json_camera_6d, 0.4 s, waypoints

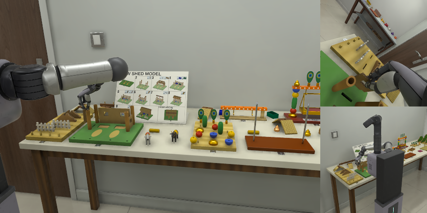R -370 11 1295, 3 95 31, -96 -6 27, 1, tips 12 30 105, 20 43 106, 5 44 105, -8 35 51. Base. Camera 1296, -3 -95 -32
{"arm": {"position": [-0.370, 0.011, 1.295], "rotation": [-0.272, 0.302, -0.914, -0.962, -0.060, 0.266], "gripper": 0.001, "thumb": [0.012, 0.030, 0.105], "index": [0.020, 0.043, 0.106], "middle": [0.005, 0.044, 0.105], "ring": [-0.008, 0.035, 0.051]}, "base": [0.000, 0.000, 0.000]}

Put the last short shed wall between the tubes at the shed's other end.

{"arm": {"position": [-0.338, 0.026, 1.295], "rotation": [-0.195, 0.311, -0.930, -0.980, -0.031, 0.196], "gripper": 0.000, "thumb": [0.013, 0.038, 0.103], "index": [0.019, 0.042, 0.106], "middle": [0.005, 0.041, 0.104], "ring": [-0.008, 0.035, 0.051]}, "base": [0.000, 0.000, 0.000]}
